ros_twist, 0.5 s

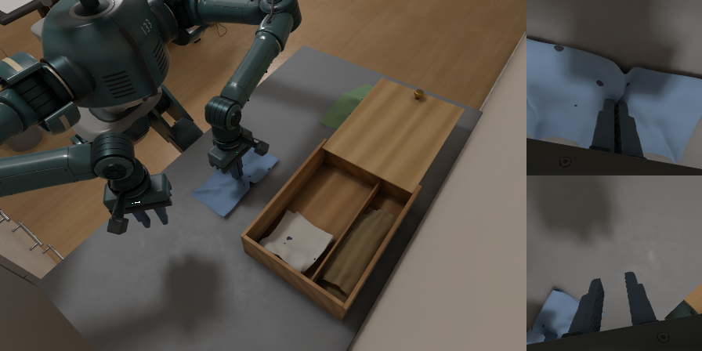R 407 -239 117, 0 1 -100, -67 -75 0, 26. L 415 -3 25, 2 1 -100, 0 -100 -1, 3. Base. Camera 833 -355 739, -40 43 -80, 79 62 -6

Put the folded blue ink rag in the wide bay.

right_twist: {linear: {x: 0.000, y: 0.000, z: 0.000}, angular: {x: 0.00, y: 0.00, z: 0.00}}
right_gripper: {position: 0.026}
left_twist: {linear: {x: -0.001, y: 0.000, z: 0.045}, angular: {x: 0.00, y: 0.00, z: 0.00}}
left_gripper: {position: 0.006}
cmd_vel: {linear: {x: 0.000, y: 0.000}, angular: {z: 0.000}}
